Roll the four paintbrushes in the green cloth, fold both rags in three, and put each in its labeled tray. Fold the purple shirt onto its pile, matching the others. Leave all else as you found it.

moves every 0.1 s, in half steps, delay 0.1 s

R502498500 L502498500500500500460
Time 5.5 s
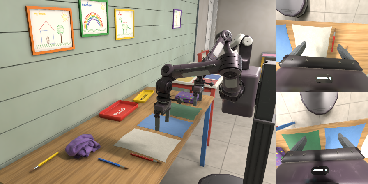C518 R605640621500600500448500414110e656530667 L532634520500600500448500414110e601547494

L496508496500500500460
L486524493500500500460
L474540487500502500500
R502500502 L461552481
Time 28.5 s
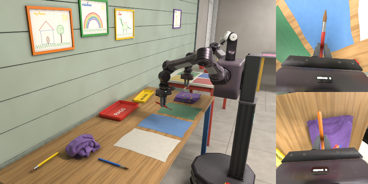C518 R615653760500600500587500450012e682564787 L546648628500600500414499448012e597551578

L556512542502530500500
L556510542500530500500
L557512540500530498500
L557512540500530500500
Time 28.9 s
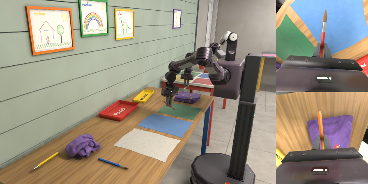C518 R615653760500600500587500450012e682564787 L558651637500600500405500470012e597551579

L556512542500530500500
L556510542500528500500
L555512540500528500500
L557512540502530500500
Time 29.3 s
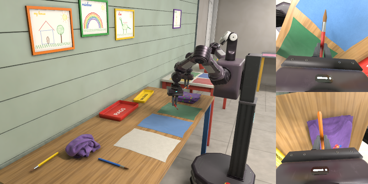C518 R615653760500600500587500450012e682564787 L570654646499600499400499492012e594549584

L557512540502530498500e477500533
L555512540500530498500e469504537
L556512542500530500500e465512539
L556512542500530500500e461520539
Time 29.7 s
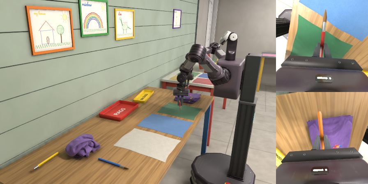C518 R615653760500600500587500450012e682564787 L582657656500600500401500515012e590548591

L555512540500530500500e462522543
R502498500 L555512540502530498500e462522549
L553514538502530500500e462526553
L551520536500528500500e466520563
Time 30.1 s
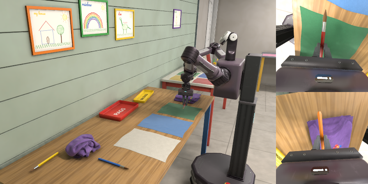C518 R615653761500600500587500450012e682564787 L594660665500600500407500537012e582552601

L541532529500522500500
L527542521502514500500
L514544509
L504538500
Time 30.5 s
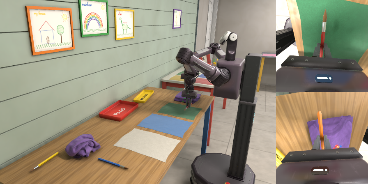C518 R615653761500600500587500450012e682564787 L601668671500600500414500550012e576556614

L500520498500500500500
hold
hold
hold
hold
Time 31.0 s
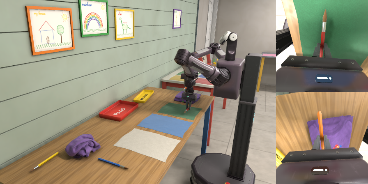C518 R615653761500600500587500450012e682564787 L601672671500600500414500550012e574558618

L500500496
hold
L500500498
hold
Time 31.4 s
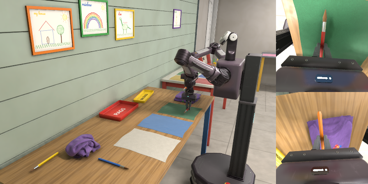C518 R615653761500600500587500450012e682564787 L601672671500600500414500550012e574558618

hold
L502506498
L502514498
L502518500
L500516500e490518506
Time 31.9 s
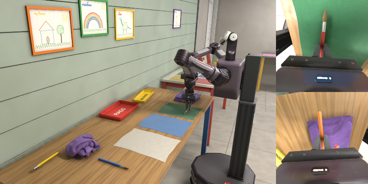C518 R615653761500600500587500450012e682564787 L601674670500600500414500550012e573559619

L500510498
hold
hold
hold
